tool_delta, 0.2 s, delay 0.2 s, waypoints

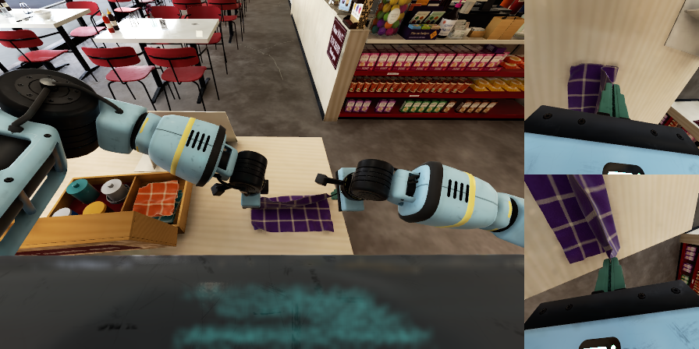R 231 512 322, 1 92 40, 1 -40 92, 2. L -28 512 323, 0 95 31, 1 -31 95, 2. Base. Head 0 52. Camera 625, 0 78 62, 100 0 0

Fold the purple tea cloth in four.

R501546504512501500498 L501546500505500499500 E499500
